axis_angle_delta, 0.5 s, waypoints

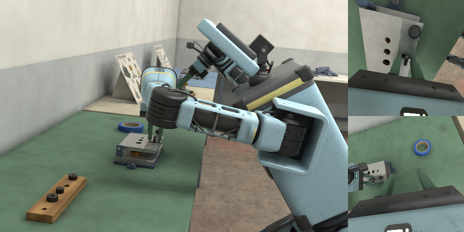R 433 -217 243, 65 1 -76, 1 -100 -1, 60. L 481 10 81, 0 0 -100, -100 1 0, 24. Base. Camera 264 1355 473, 11 -97 -22, -99 -14 9

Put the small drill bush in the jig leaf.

right position: 0.0 0.0 0.0
left position: 0.9 2.3 3.6; rotation: -0.66 0.00 0.75 4.6
base: 0.0 0.0 0.0
